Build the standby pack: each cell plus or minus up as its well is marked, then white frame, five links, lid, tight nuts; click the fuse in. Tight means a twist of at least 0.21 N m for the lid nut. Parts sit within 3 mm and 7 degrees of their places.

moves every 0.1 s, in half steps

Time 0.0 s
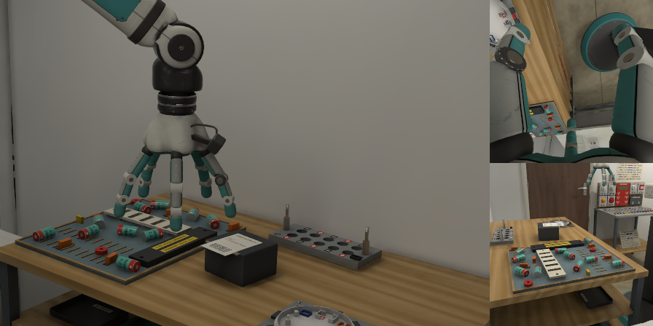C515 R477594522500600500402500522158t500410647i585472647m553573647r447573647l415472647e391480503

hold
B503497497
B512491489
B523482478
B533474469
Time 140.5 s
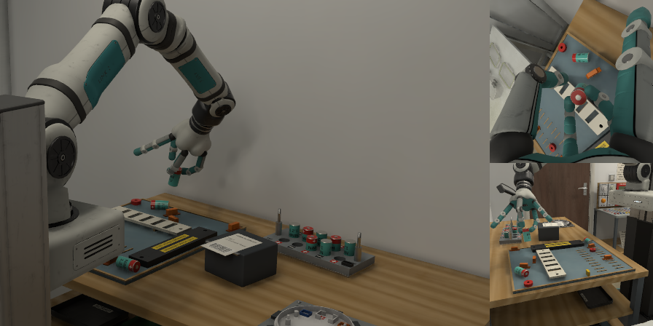C515 R464626697458578547536562430034t500480644i600467640m519521646r482520646l401468640e451525589

R599500432489522493500
R599502432489522493500
R599502432489524493500
R600502433489524493500
R600502433492524493500i504499497
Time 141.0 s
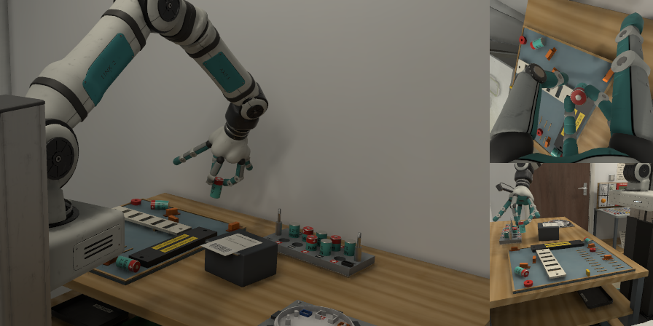C515 R492627679473584547523553418034t500480644i595469643m519521646r482520646l401468640e458519580

R600504433492524493500
R599502432494524492500
R597502433494524492500
R597502433495524494500
R597504433495524494500
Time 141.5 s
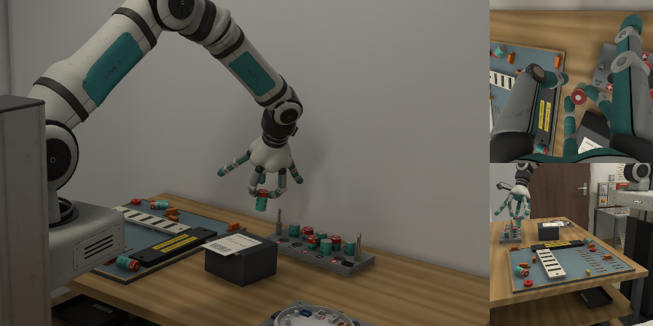C515 R520628661489588546506547412034t500480644i595469643m519521646r482520646l401468640e466518572

R599504432497526492500
R599502435498526491500
R597502433499526493500
R597504433499524493500
R594512435499524493500
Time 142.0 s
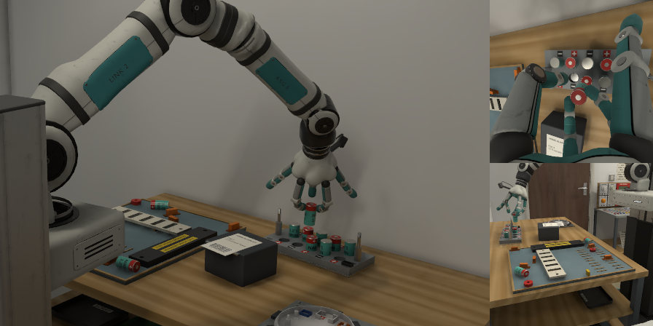C515 R548630643505589546487546412034t500480644i595469643m519521646r482520646l401468640e474520564

R585530443499522493500
R567546452501518494500
R536554474
R509550493
R497526500
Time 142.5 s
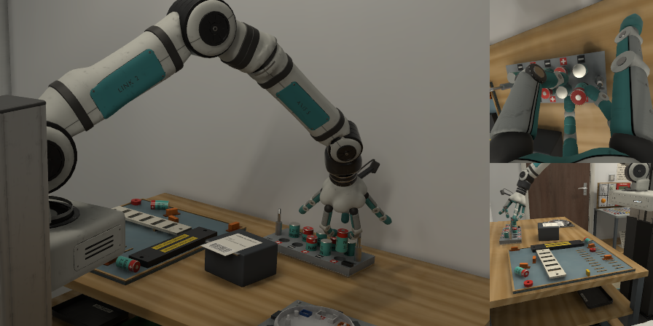C515 R563642634513588545478547414034t500480644i595469643m519521646r482520646l401468640e483528563

hold
hold
hold
R497498500
hold
R496498501
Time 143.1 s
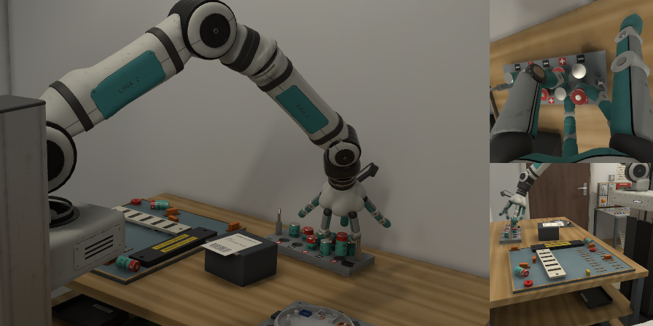C515 R563643634514588545478547414034t500480644i595469643m519521646r482520646l401468640e483528563

R494498502
hold
hold
hold
R499502496495500504500
R502506493492502506500
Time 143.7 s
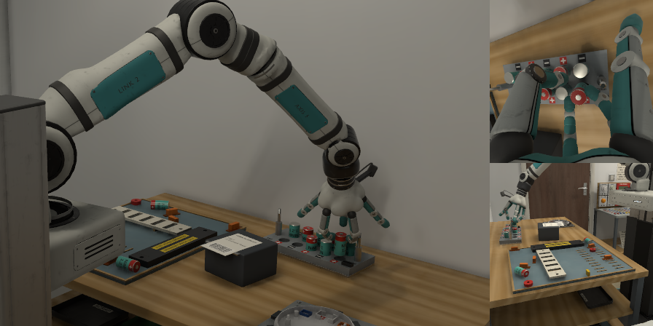C515 R562643634513589544478546414034t500480644i595469643m519521646r482520646l401468640e483528563

R502506496494502505500
R498506497
R496504498
R496506498
R496508498
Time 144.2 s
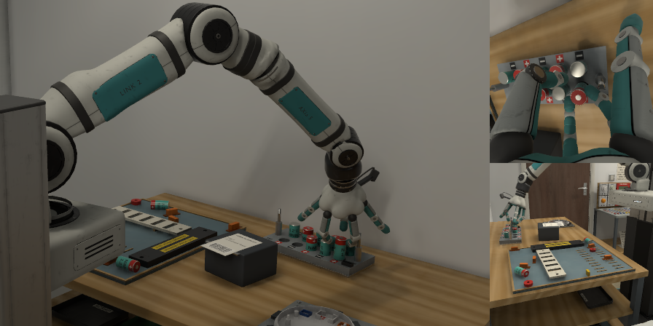C515 R562646633511590541476543413034t500480644i595469643m519521646r482520646l401468640e484530564

R499512498
R499516498
R497520500
Rr504501499
hold
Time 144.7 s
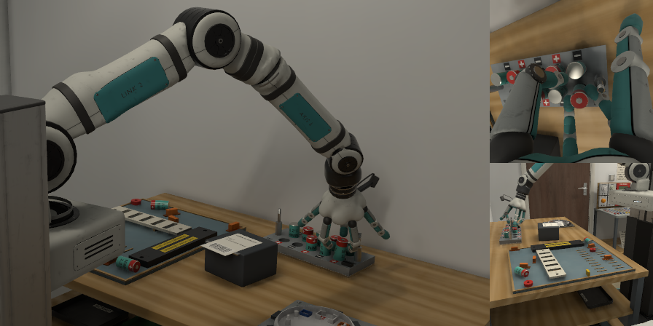C515 R562649633511590541476543413032t500480644i595469643m520519646r483517645l401468640e485532565

hold
R496494498
R496486498
R497478500
R499472498
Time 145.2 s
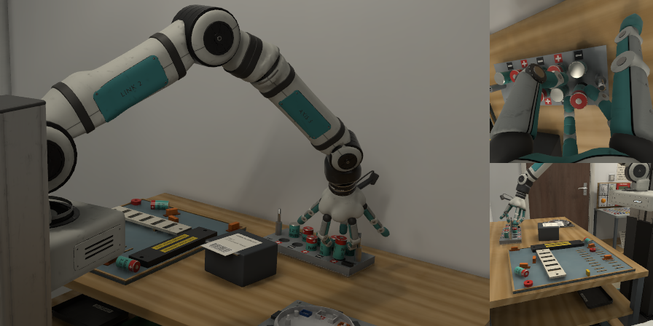C515 R562647633511590541476543413033t500480644i595469643m519520646r482519645l401468640e484531564

R499476498
R499482498
hold
hold
hold
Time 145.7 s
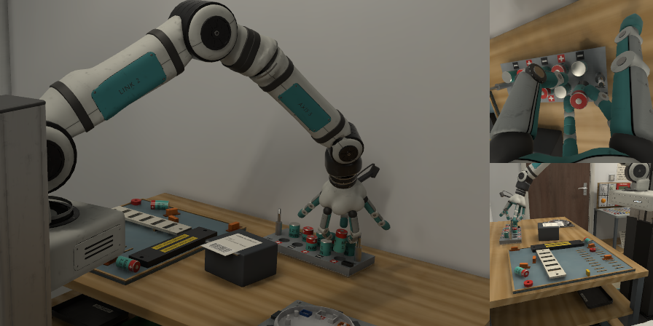C515 R562643633511590541476543413033t500480644i595469643m519520646r482519645l401468640e483529564

R497508502492500493500
R495518507487502487500
R493514508490502490500
R497502502
hold
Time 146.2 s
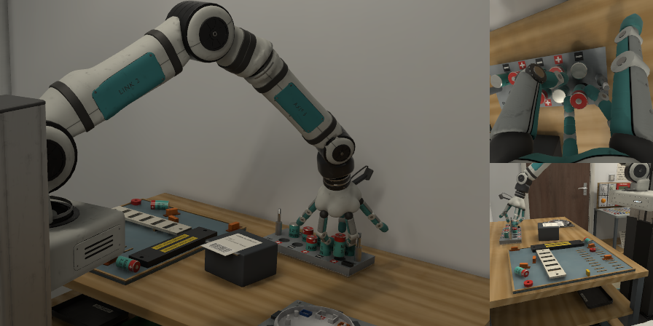C515 R562646635517592535477538410033t500480644i595469643m519520646r482519645l401468640e482530566

hold
hold
hold
R502500499499500498500
R503504498496500498500
R500504497
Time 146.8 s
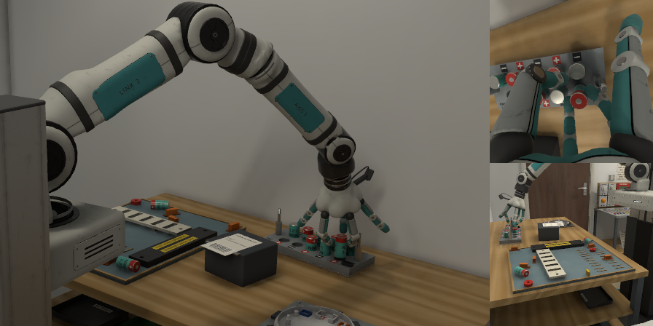C515 R563647634518593534478537410033t500480644i595469643m519520646r482519645l401468640e482530567

R498504497
R496506498
R496506498
R497506500
R499506498
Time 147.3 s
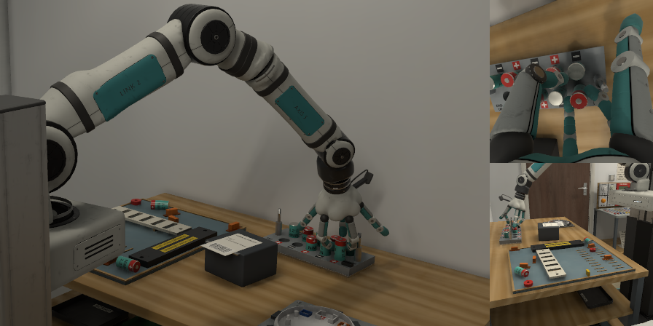C515 R562649634518593533478537410033t500480644i595469643m519520646r482519645l401468640e482531567

R499506498
R499506498
hold
hold
hold
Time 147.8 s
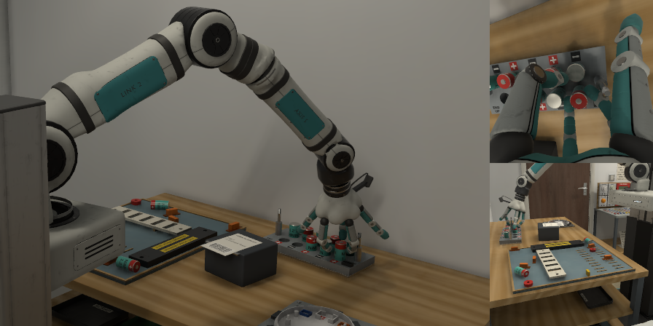C515 R562651634518593533478537410033t500480644i595469643m519520646r482519645l401468640e483532568

hold
hold
R498496497
hold
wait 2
R499498498t500498501i502499498m496500499r504500500l499500499
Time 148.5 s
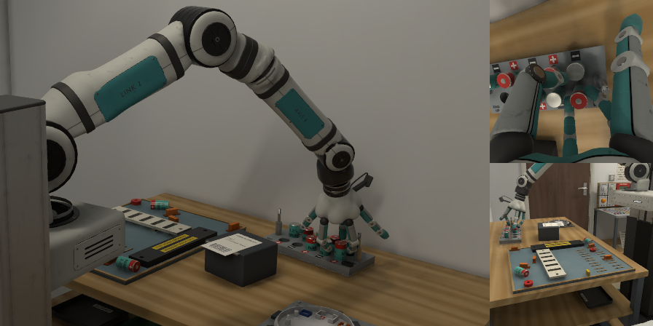C515 R562651634518593533478537410033t500480644i595469643m519520646r481519645l401468640e483532567

R499500498t500491502i510497493m499504500r500505501l494498495
R499498498t500484503i516495488m503509501r497510501l490497492
Rt500484502m504511501r496511501l488496490
R499494498m504509500r496510500l491497492
R499494498i505498496m502505500r498506500
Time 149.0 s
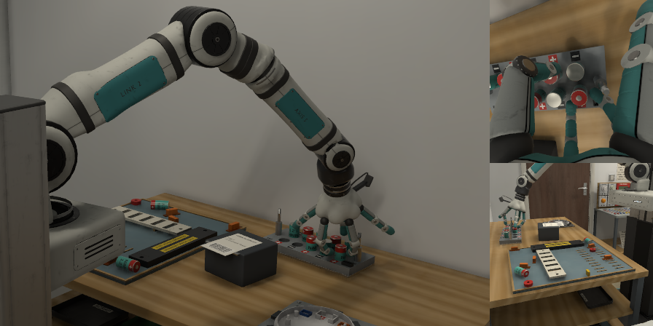C515 R562650634518593533478537410061t500462647i608465634m523531647r477531647l389464630e483532567

Ri504499497r499502500
R497490500i504499496
R494460499499498498500i504499496
R488432502498490497500
R462436510488466492500
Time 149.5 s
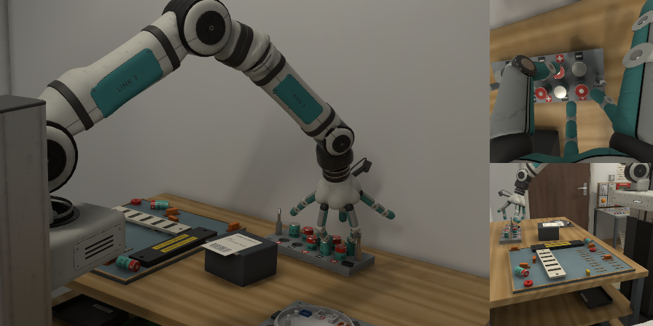C515 R561641634518593533485535408062t500461647i610465632m523532647r477532647l387463629e480527566

R435458518482442486500
R426476523479430483500
R425488521478428485500
R425494521477428487500
R426494523480428488500
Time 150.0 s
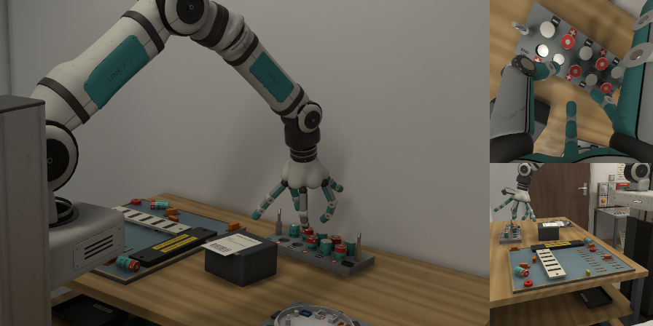C515 R540636640513597523550514415062t500461647i610465632m523532647r477532647l387463629e470519569

R425494521481426489500
R425492521481426492500
R425494521482428494500
R426494523483426495500
R426494520485426497500
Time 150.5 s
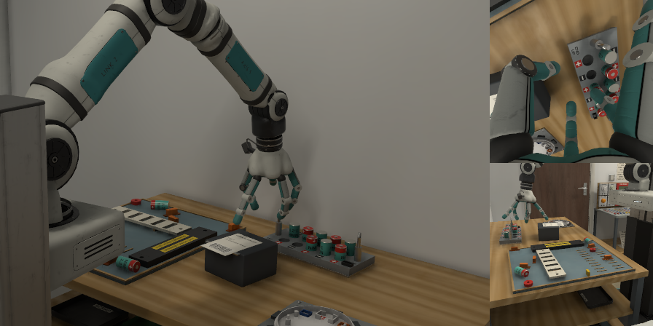C515 R520635647507599513595498468062t500461647i610465632m523532647r477532647l387463629e461516574

R426494520485426497500
R426494523486426498500
R426494523487426500500
R429494523487424500500
R430494527490424500500
